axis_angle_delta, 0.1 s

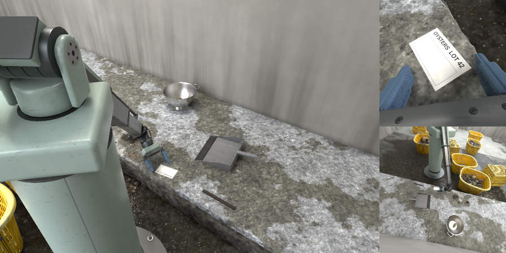R 519 -228 19, -71 -43 -56, -51 86 -1, 94. Camera -584 -273 1119, 79 -9 -61, -13 -99 -2

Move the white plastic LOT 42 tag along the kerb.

position: -0.3 -0.6 0.0; rotation: -0.71 -0.27 0.65 0.4
